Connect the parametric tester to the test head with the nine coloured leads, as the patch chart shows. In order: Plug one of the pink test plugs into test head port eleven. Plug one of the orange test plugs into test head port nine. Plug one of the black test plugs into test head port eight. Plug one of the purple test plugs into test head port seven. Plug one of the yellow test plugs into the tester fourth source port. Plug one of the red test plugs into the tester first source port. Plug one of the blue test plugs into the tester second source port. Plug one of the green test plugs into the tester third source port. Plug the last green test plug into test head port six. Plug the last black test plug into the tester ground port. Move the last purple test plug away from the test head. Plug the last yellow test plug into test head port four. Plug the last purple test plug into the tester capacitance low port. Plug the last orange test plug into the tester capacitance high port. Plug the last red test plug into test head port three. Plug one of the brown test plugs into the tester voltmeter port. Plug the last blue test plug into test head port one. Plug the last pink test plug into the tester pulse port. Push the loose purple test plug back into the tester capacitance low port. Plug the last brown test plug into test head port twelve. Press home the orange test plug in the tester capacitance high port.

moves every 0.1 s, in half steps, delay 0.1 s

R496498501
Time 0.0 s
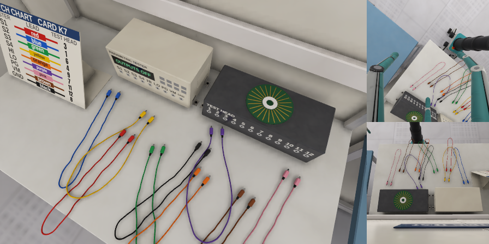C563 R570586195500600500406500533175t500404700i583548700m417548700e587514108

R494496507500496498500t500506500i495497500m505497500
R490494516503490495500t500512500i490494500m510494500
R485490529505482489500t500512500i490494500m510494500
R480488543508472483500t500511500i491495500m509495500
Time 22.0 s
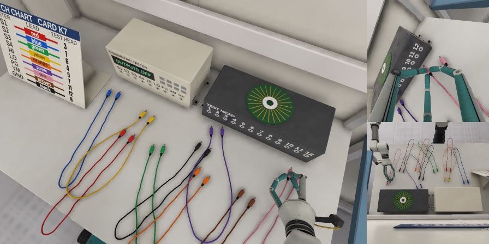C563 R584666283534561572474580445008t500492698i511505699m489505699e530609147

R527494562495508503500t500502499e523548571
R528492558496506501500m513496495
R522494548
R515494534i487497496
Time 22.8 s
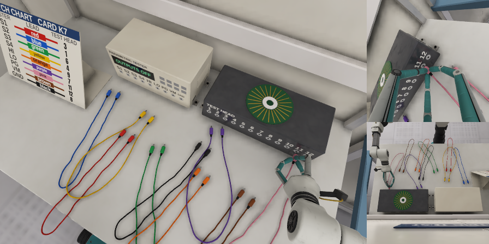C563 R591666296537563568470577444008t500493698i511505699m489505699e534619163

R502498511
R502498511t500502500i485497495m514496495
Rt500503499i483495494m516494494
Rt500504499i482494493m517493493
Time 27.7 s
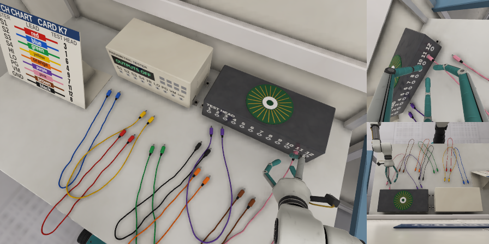C563 R578658291539564567468577445035t500476700i520512700m479512699e533605156

R359496461495510503500
R359496461497510503500
R359496461497510503500
R357496463496510501500
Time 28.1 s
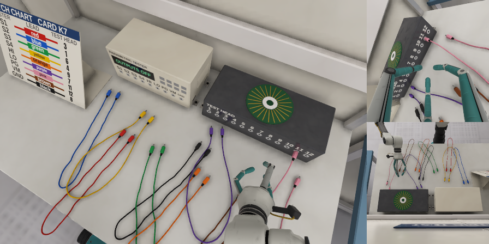C563 R556658285542565563464576446035t500476700i520512700m479512699e531607150

R357496463496510501500
R359496463496512501500e511482525
R363504462495510503500e514476536
R373520465498510502500e516474547
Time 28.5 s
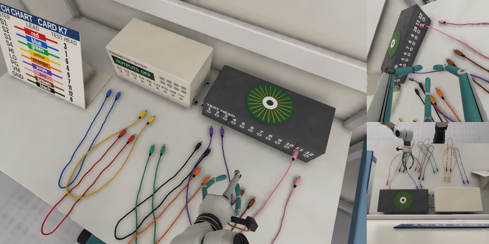C563 R533657279545567559460574447035t500476700i520512700m479512699e531606152

R392536469498506502500e514476548
R429536480
R460528489498502502500
R474520498500500502500
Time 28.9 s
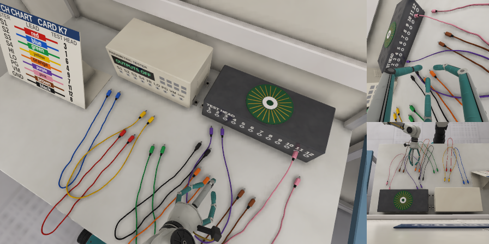C563 R517663274546567557458574447035t500476700i520512700m479512699e534601160

R477518503500498502500
R485518501500500502500
R495512497498502500500
R501506494
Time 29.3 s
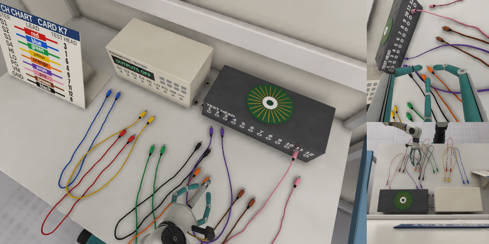C563 R515666274546568557457573447035t500476700i520512700m479512699e535600163

Re495472493
R498498498500500500500
hold
hold
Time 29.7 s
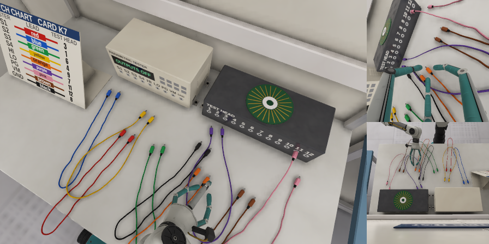C563 R515667273546568556457573447035t500476700i520512700m479512699e535601163

R497502503500494500500t500504500i496498500m503499500
R498506508500486498500t500505500m504498500
R503512515500478500500t500505500i496498500
R505516522502470500500t500503499i496497499m503498499
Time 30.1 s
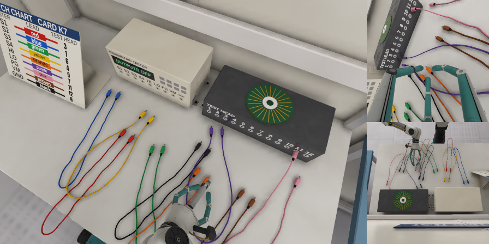C563 R515668274544568558459573445028t500480700i517510700m482511699e534601162

R509518525502468500500t500501500i500499500m501499500
R507518522502470500500
R506522518502478498500i501501500
R501528513500484500500
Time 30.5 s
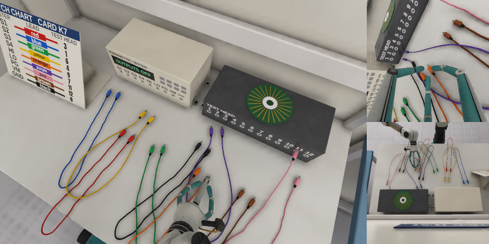C563 R516671279534568565468573440025t500482700i516509700m483510699e532605155

R499530506
R498530502500496500500
hold
R496510499t500503500i498499500m502499500
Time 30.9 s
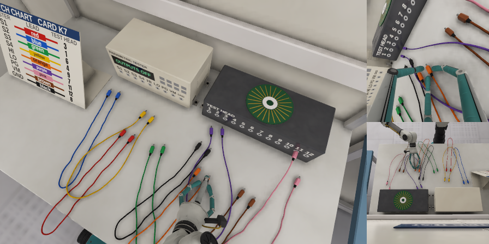C563 R516676280530568567472573438025t500482700i516509699m483510699e532607153

R496504501t500506500i496498500m504498500
R496502501
R498502500t500506500i496498500m504498500
R498502500t500505500i496498500m504498500
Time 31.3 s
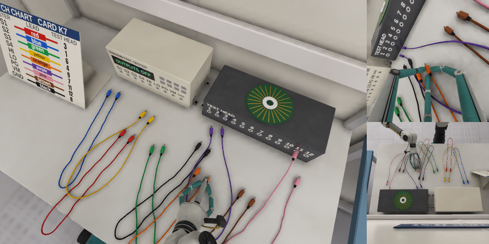C563 R516677280530568567472573438015t500487700i512507699m487507699e532607154

Ri496498500
Rt500502499i498499499m502500499
Rt500506497i493497497m507497497
Rt500509496i490495496m510495496
Rt500508497
Rt500505499i492497498m508497498
Ri492497497
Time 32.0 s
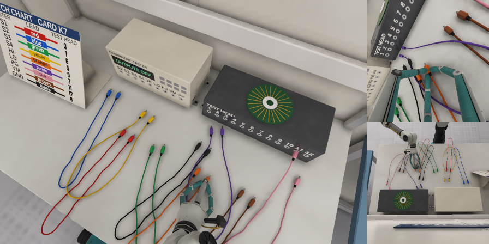C563 R516677280530568567472573438008t500492699i510505699m489505699e532607154

hold
R498488500
R496468499
R496438499
R495406497t500503499i492497497m509496497
R507386497500498500500
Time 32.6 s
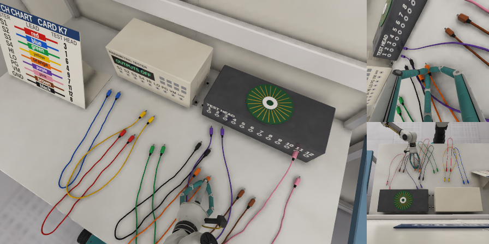C563 R516673280530568567472573438007t500494699i510505699m489506699e532607153

R529380500502496498500i491497497
R560398506502492498500m509497497
R592430511504488499500
R618460515504486499500t500502499
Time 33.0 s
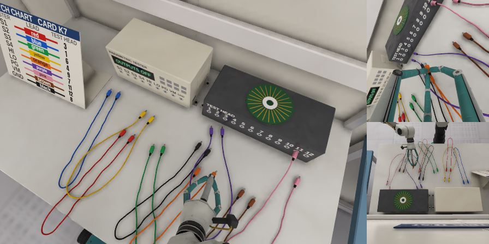C563 R520656280529568567473574438007t500494699i510505699m489505699e530607148

R632482516507484497500t500503499
R636492517507484497500i489497496m511496496
R638496517509484498500t500504499
R637502519507484497500
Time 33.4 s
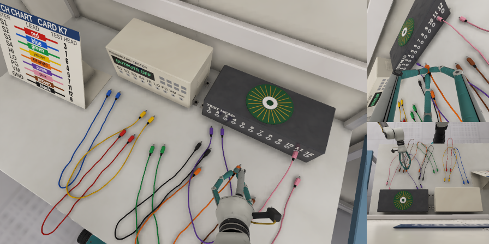C563 R540651283524566571479575437007t500494698i509505699m489506699e528609143

R635510521507484495500t500503499
R618532523507486495500
R591562523
R559576522
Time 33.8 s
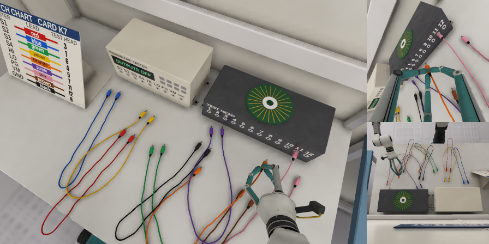C563 R561653287517564575485577438006t500494698i509506699m489506699e529609145

R533572518503498497500
R514552511m512497496
R503528505
hold
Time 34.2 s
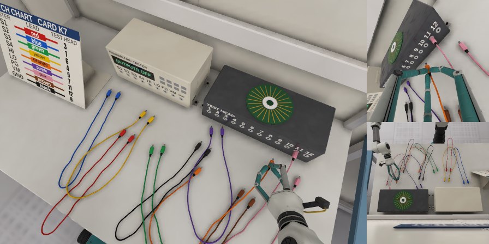C563 R569665290516562576487578439006t500494698i509506699m489506699e531609150

Rt500502499i489497496
hold
hold
R502496511502496500500t500504499i486496495m514495495
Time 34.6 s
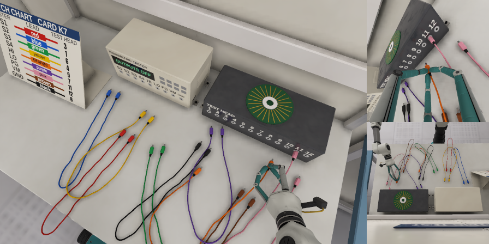C563 R570667290516562577487578439006t500494698i509506699m490506699e531609150

R511494525502490498500t500506498i484495494m517494493
R523492544504484499500
R530492558504482499500i483494493
R530492558m517494493
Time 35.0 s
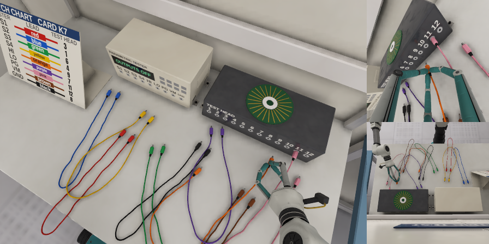C563 R571667294513561578490579439005t500495698i509506699m490506699e532609153

R523494550
R516494537m517495493
R510494527
R506496518t500504499
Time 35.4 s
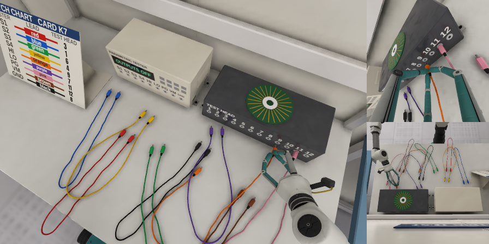C563 R576666302508560579493580440005t500495698i509506699m490506699e535609162

R503498513i482494493
R502500511
R501498513t500508496i486491494m514492494
R501498513
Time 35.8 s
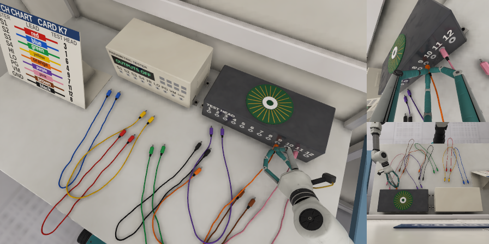C563 R577666305509560579493580440005t500496698i509506699m490506698e535609165

Rt500507498m514492495
Rt500502500i492493497m510495497
Rt500501500
hold
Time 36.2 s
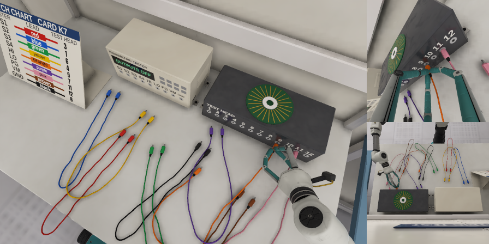C563 R577666305508560579493580440004t500498697i508507698m489506699e536609166

hold
R501496506
R502494509
R504494509m511494496
R504494511i492494497
R503494513i493494497m512493496
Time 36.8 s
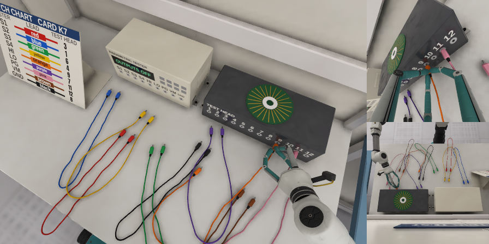C563 R577666306508560579493580440005t500498697i508506698m488507699e536609167

R505494515m513492496
Rm514491495
R505494515i494495498m513492496
hold
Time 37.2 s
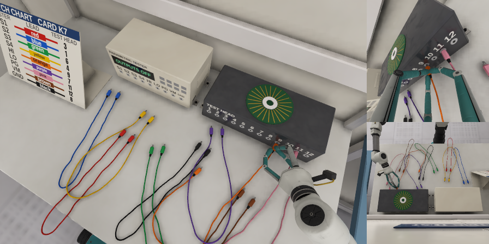C563 R578666306508561579493579440005t500498697i507506698m486508699e536609168

Ri495496499m514491496
Ri496497499
Rm515490496
hold
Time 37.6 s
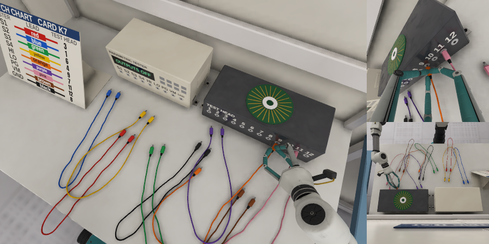C563 R578666306508561579493579440006t500499696i506506698m484509699e536609168

Rt499500500i495498498m515489495
Rt499500500
R506494510t499500500i496499499
Rt499500500
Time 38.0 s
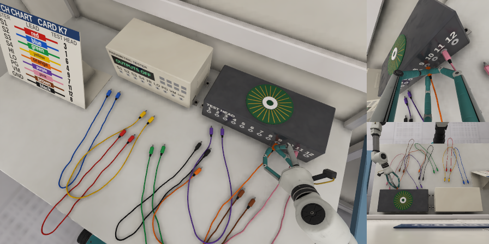C563 R578666307508561579493579440006t500498696i506506698m484509700e536609168

R506494510t499500500
R506494510t499500501
R508494508t499500501i497499500
Rt499500500
R508496508t499501500i498499500m517488495
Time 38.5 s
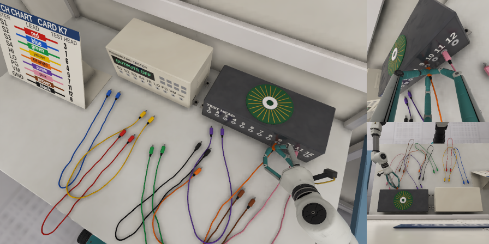C563 R578666307508561579493579440008t500498697i504507698m482510700e536609168

R506498510t499501500
R504496511t499501500
Rt499501500
R504496511
Ri499498500
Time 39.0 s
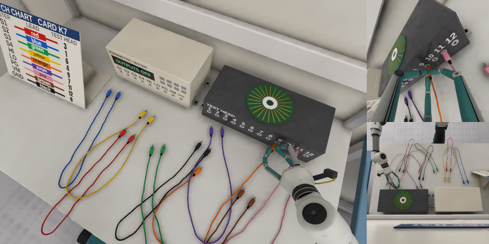C563 R578666307508561579493579440008t500498697i504507698m482510700e536609169

Rt499500499
Rt499500499
Rt499500499
R504496509t499500500i498499499m513491496
